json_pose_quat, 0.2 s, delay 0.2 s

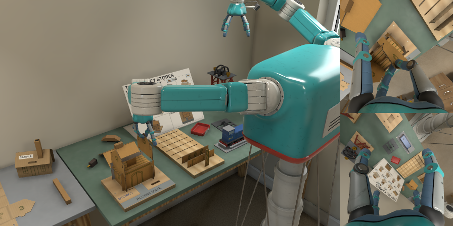R 445 -150 539, 0 0 -100, 0 100 0, 126, tips 0 -73 123, 72 0 123, 0 72 123, -72 0 123. L 454 389 210, 1 0 -100, -9 -100 0, 0, tips 0 5 123, 81 0 120, 0 -6 123, -79 0 121. Base. Camera -500 1062 931, 67 -57 -47, -66 -75 -2
{"right": {"position": [0.445, -0.150, 0.539], "rotation": [0.002, 0.000, -1.000, 0.001], "gripper": 0.126, "thumb": [0.000, -0.073, 0.123], "index": [0.072, 0.000, 0.123], "middle": [0.000, 0.072, 0.123], "ring": [-0.072, 0.000, 0.123]}, "left": {"position": [0.454, 0.389, 0.210], "rotation": [0.000, 0.999, -0.047, 0.003], "gripper": 0.000, "thumb": [0.000, 0.005, 0.123], "index": [0.081, 0.000, 0.120], "middle": [0.000, -0.006, 0.123], "ring": [-0.079, 0.000, 0.121]}, "base": [0.000, 0.000, 0.000]}

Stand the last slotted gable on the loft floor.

{"right": {"position": [0.446, -0.150, 0.539]}, "left": {"position": [0.455, 0.390, 0.199], "thumb": [0.000, -0.003, 0.118], "index": [0.085, 0.000, 0.117], "middle": [0.000, 0.005, 0.116], "ring": [-0.078, 0.000, 0.121]}}
